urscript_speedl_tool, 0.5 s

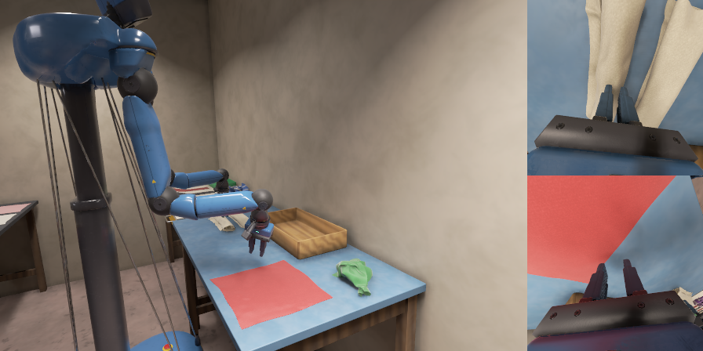R -43 457 1027, -12 94 32, -94 -22 28, 30. L -237 488 1588, 0 100 0, 91 0 41, 14. Base. Camera 541, -1 17 99, 100 4 0

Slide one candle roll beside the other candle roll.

speedl(in_tool([0.000, 0.000, 0.000, 0.00, 0.00, 0.00]), a=5) # right
rq_move(172) # right
speedl(in_tool([0.001, -0.019, 0.001, 0.00, 0.00, 0.00]), a=5) # left
rq_move(218) # left
set_base([0.000, 0.000, 0.000])
